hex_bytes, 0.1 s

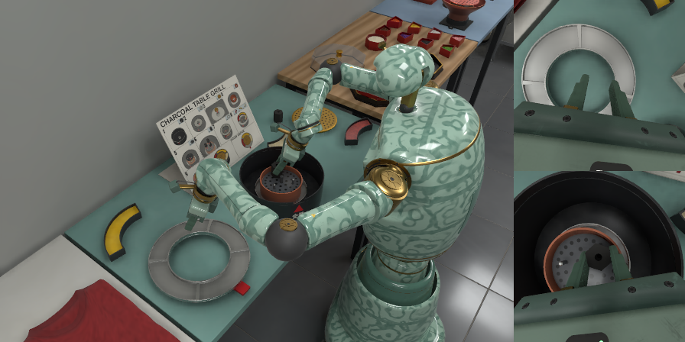R 73 1045 1181, -43 90 7, 16 0 99, 33. L -187 990 888, -38 92 5, 11 -1 99, 34. Base. Camera 1130, 0 67 74, 100 0 0

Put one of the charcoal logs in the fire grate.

8008008008008008008E3800800800800800800B04800800800
